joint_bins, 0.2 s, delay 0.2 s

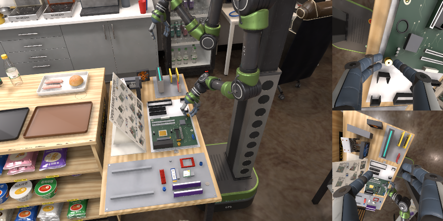R joints 27 -2 142 32 -109 148, 392 -316 405, 0 0 -100, -91 -41 0, 65, tips 0 -42 145, 12 40 146, -12 40 146. L joints -72 -14 84 -53 -74 -79, 267 3 35, 17 5 -98, 96 21 18, 24, tips 0 21 146, 12 -19 147, -12 -20 147. Torso joints 828. Base. Camera 487 1142 1068, -6 -75 -65, -99 11 -4

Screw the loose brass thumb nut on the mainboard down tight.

128 128 128 128 128 128 132 128 128 128 128 128 128 128 128 128 118 130 121 124 114 142 49 128 128 128 128 128 128 128 128 128 128 128 128 128
